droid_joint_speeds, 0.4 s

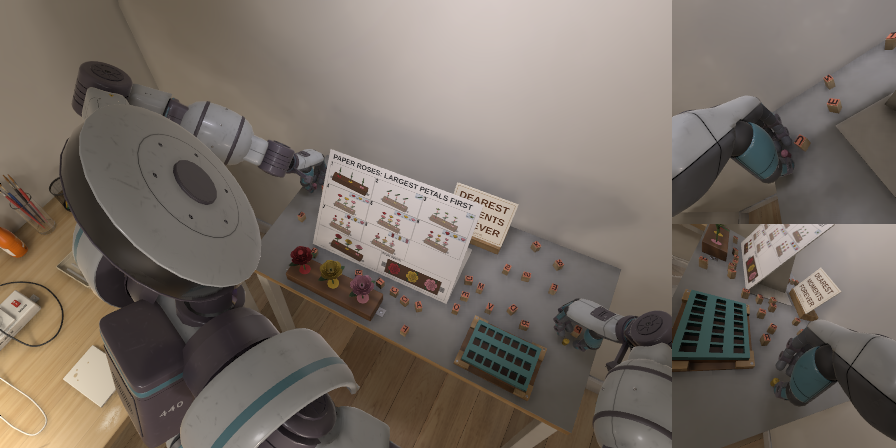R joints 64 56 -52 81 101 -68 -68, 702 -372 54, 0 0 -100, 22 98 0, 20, tips 21 38 153, 34 78 154, 9 78 154. L joints 102 81 -121 121 23 -53 94, 545 452 26, 0 0 -100, -93 -36 0, 20, tips 22 -38 153, 34 -78 154, 9 -78 154. Torso joints 510. Base. Camera 53 -397 1200, 31 48 -82, 77 -63 -8

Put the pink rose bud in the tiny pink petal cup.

[-0.04, -0.02, 0.00, -0.04, -0.01, 0.03, -0.04, 0.83, 0.000, 0.000, 0.000, 0.000, 0.000, 0.000, 0.000, 0.000, 0.000, 0.00, 0.00, 0.00, 0.00, 0.00, 0.00, 0.00, 0.89, -0.002, -0.008, 0.003, 0.000, 0.009, 0.002, 0.000, 0.011, 0.002, 0.000, 0.000, 0.000, 0.000]
